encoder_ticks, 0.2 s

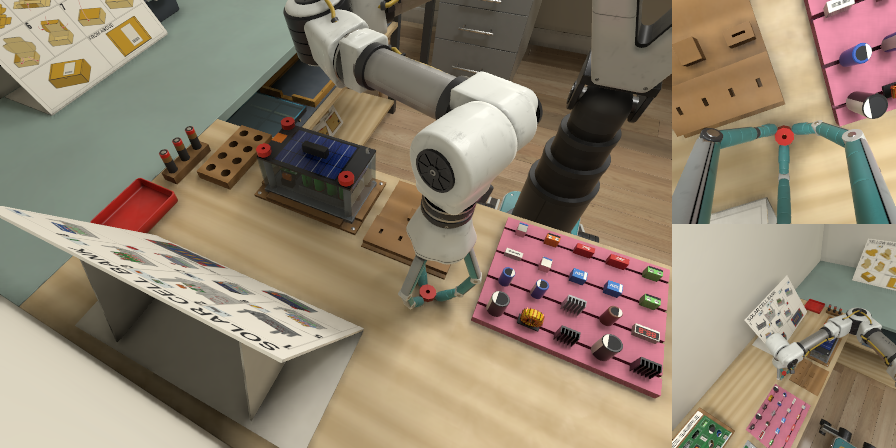R joints 81 48 -77 116 82 -96 26, 559 -188 833, 0 0 -100, 77 64 0, 23, tips 0 -17 199, 16 9 199, -15 9 199. Torso joints 273. Base. Camera 872 -144 1409, -52 -32 -79, -45 89 -7
2973,2598,1167,3369,2977,960,2349,23,0,-17,199,16,9,199,-15,9,199,273,0,0,2048

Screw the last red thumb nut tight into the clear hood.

2973,2598,1167,3369,2977,960,2349,6,0,-12,198,9,6,197,-8,5,197,273,0,0,2048
